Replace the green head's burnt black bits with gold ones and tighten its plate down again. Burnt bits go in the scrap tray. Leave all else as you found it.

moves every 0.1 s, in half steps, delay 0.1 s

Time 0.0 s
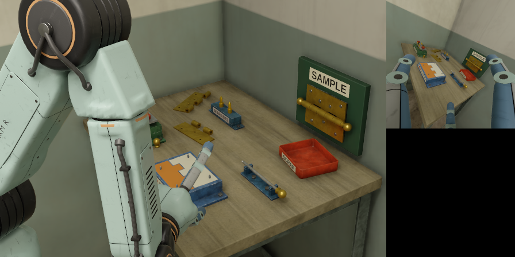C529 R480627435520507598597513479142t500418647i571541647m429541647e456539393

hold
B501501497
B505505489
B511510478
B516514467
B521518457
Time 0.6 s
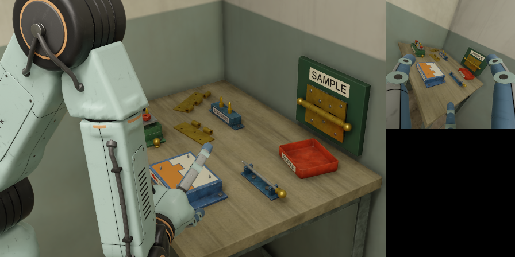C529 R479627435524507597596513475142t500418647i571541647m429541647e454539393

B525522448
B529525441
B533528434
B536530428
B537531424
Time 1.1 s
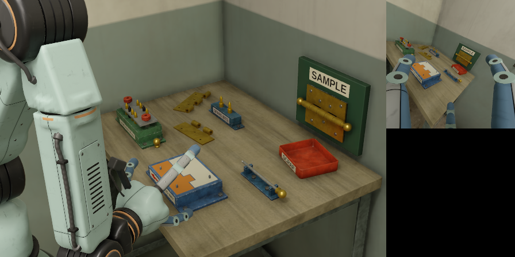C529 R474627437545507589588513455142t500418647i571541647m429541647e441539401

B539532422
B539532422
B537530425
B536529427
B534528432
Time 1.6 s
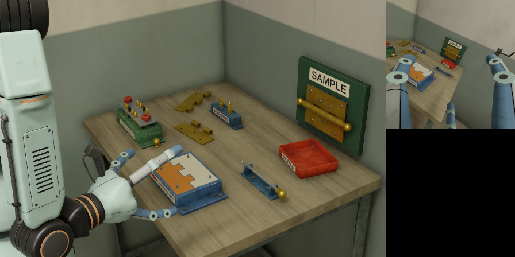C529 R468627441569507572571513431142t500418647i571541647m429541647e426539416

B531526437
B527523445
B523520453
B517516463
B512511473
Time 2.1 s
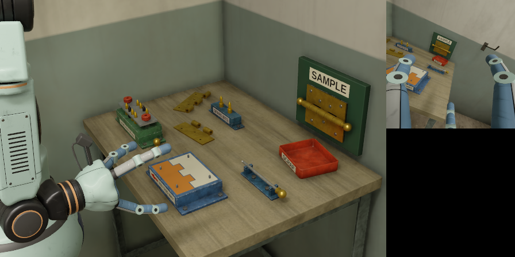C529 R465627445583507555554513417142t500418647i571541647m429541647e418539430

B508507484
B503503494
hold
hold
hold
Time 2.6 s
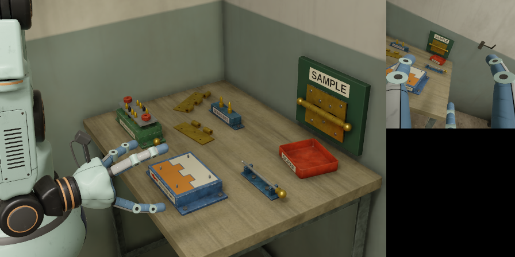C529 R464627445585507552551513415142t500418647i571541647m429541647e417539434

hold
hold
hold
R499500502501498503500t500501500i499500500m501500500
R499500517506490510500t500512500i490494500m510494500
